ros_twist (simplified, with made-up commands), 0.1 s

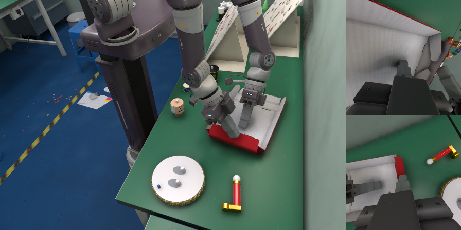R 478 -259 77, 56 -6 -83, -5 -100 4, 0. L 483 -158 15, -1 -62 -79, -2 -79 62, 0. Base. Camera 602 -740 661, -40 58 -71, 87 48 -11

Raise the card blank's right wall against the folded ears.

right_twist: {linear: {x: 0.002, y: 0.060, z: -0.011}, angular: {x: 0.00, y: 0.00, z: 0.00}}
right_gripper: {position: 0.000}
left_twist: {linear: {x: 0.000, y: 0.003, z: 0.001}, angular: {x: 0.00, y: 0.00, z: 0.00}}
left_gripper: {position: 0.000}
cmd_vel: {linear: {x: 0.000, y: 0.000}, angular: {z: 0.00}}
